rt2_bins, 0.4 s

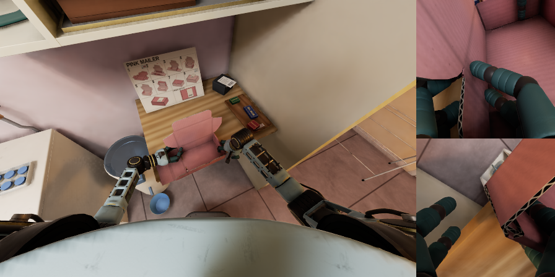R 462 -108 876, 23 12 -97, 38 90 20, 65, tips 19 -38 131, 19 43 131, -19 40 131, -19 -38 131. L 456 144 893, 48 -84 -26, -86 -40 -31, 0, tips 19 -9 124, 19 -23 129, -19 -9 128, -19 5 129. Base. Head 0 58. Camera 120 0 1556, 53 0 -85, 0 -100 0

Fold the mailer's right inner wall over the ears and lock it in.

0 130 129 115 147 125 138 147 128 128 128 128 125 128 128 128 128 128 128 128 127 128 128 128 128 128 255 128 128 128 128 128 128 128 128 128 128 128 128 128 128 128 128 128
